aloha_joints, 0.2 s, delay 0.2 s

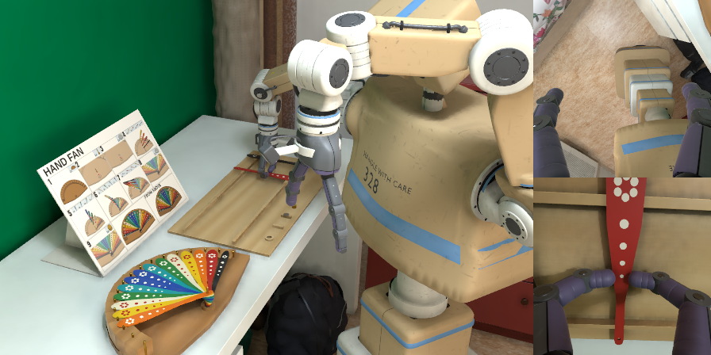R joints 90 111 -125 59 -57 18 3, -1 -741 740, -1 0 -100, 76 65 0, 12, tips 0 -15 129, 0 14 130. L joints 164 0 -143 83 -55 77 -109, 373 168 1168, 0 0 -100, 0 -100 0, 126, tips 0 75 146, 0 -74 147. Torso joints 437. Base. Camera 815 900 1678, -39 -80 -46, -90 44 0
[2.857, 0.000, -2.502, 1.443, -0.957, 1.338, -1.901, 1.00, 0.000, 0.075, 0.146, 0.000, -0.074, 0.147, 1.578, 1.938, -2.187, 1.031, -1.003, 0.321, 0.053, 0.10, 0.000, -0.015, 0.129, 0.000, 0.014, 0.130, 0.437, 0.000, 0.000, 0.000]

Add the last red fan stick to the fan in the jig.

[2.857, 0.002, -2.502, 1.444, -0.957, 1.337, -1.902, 1.00, 0.000, 0.075, 0.146, 0.000, -0.074, 0.147, 1.508, 1.976, -2.052, 1.130, -1.058, 0.267, 0.023, 0.00, 0.000, -0.013, 0.128, 0.000, 0.010, 0.128, 0.437, 0.000, 0.000, 0.000]
